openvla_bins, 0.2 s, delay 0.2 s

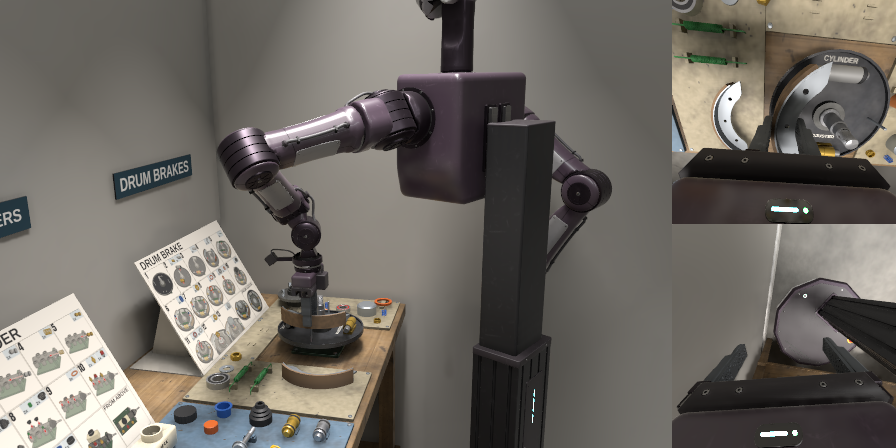R 462 390 1639, 3 97 24, 3 24 -97, 110. L -62 222 1393, 3 97 23, 25 -23 94, 32. Base. Camera 1502, -2 -97 -24

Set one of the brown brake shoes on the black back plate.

128 128 128 128 128 128 255 128 129 128 128 128 128 52 128 128 128
